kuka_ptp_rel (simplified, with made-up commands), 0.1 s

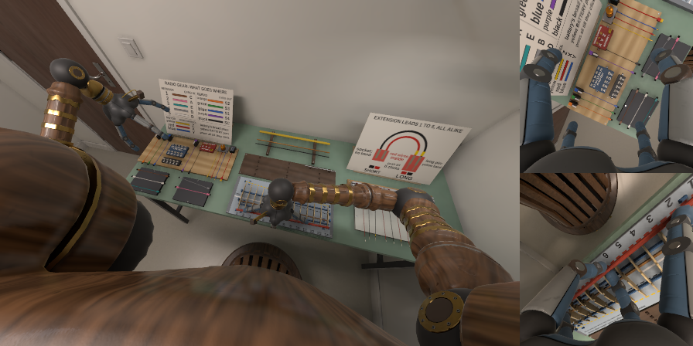R joints 32 54 -114 131 48 -98 101, 331 10 855, 0 -1 -100, 100 6 0, 5, tips 0 -12 179, 136 0 166, 0 12 179, -139 0 164. L joints 95 59 -67 103 79 -104 70, 520 633 1063, 21 -27 -94, -37 -91 18, 195, tips 0 110 179, 110 0 179, 0 -110 179, -110 0 179. Torso joints 407. Base. Camera 99 20 1635, 48 13 -87, 25 -97 0

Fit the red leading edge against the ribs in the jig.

R: PTP_REL {A1 0.10, A2 -0.03, A3 -0.18, A4 -0.08, A5 -0.14, A6 0.14, A7 -0.07}
R: GRIP(0.0)
